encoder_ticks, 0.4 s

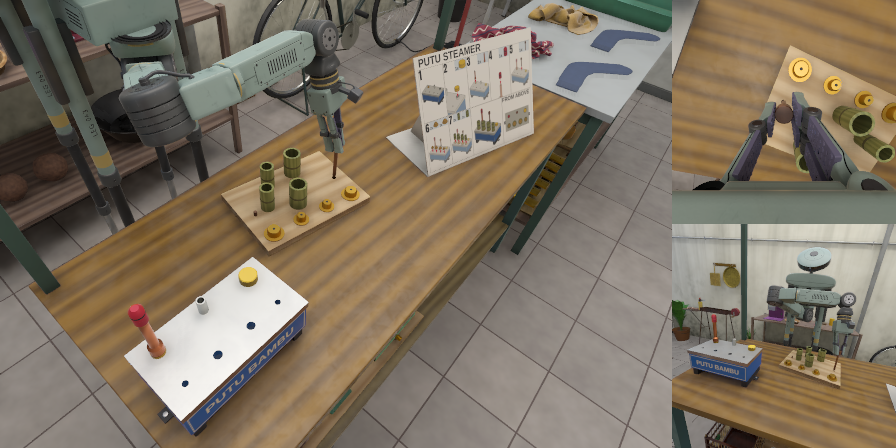R joints 33 108 -77 122 -83 88 80, 618 217 136, 26 5 -96, 20 -98 0, 20. Torso joints 618. Base. Camera 1125 -448 781, -39 54 -75, 76 65 7
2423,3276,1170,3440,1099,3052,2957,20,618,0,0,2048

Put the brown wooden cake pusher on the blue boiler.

2478,3311,1265,3395,1175,3119,2929,14,617,0,0,2048
